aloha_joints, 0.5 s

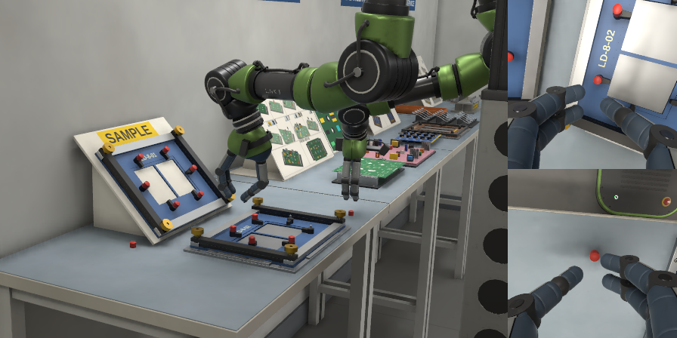R joints -13 -27 100 -41 -79 -77, 271 -250 51, 0 0 -100, -17 98 0, 18, tips 0 -18 146, 12 17 147, -12 17 146. L joints -17 -4 93 18 -108 25, 411 83 106, 28 -11 -95, -95 -16 -26, 15, tips 0 17 145, 12 -16 147, -12 -16 147. Torso joints 825. Base. Camera -228 1308 468, 43 -88 -22, -89 -45 3
[-0.292, -0.075, 1.619, 0.317, -1.879, 0.432, 0.12, 0.000, 0.017, 0.145, 0.012, -0.016, 0.147, -0.012, -0.016, 0.147, -0.222, -0.463, 1.744, -0.712, -1.381, -1.349, 0.14, 0.000, -0.018, 0.146, 0.012, 0.017, 0.147, -0.012, 0.017, 0.146, 0.825, 0.000, 0.000, 0.000]

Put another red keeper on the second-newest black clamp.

[-0.044, 0.078, 1.425, 0.646, -1.737, 1.161, 0.12, 0.000, 0.017, 0.145, 0.012, -0.016, 0.147, -0.012, -0.015, 0.146, -0.224, -0.464, 1.744, -0.713, -1.381, -1.346, 0.14, 0.000, -0.018, 0.146, 0.012, 0.016, 0.147, -0.012, 0.016, 0.146, 0.825, 0.000, 0.000, 0.000]
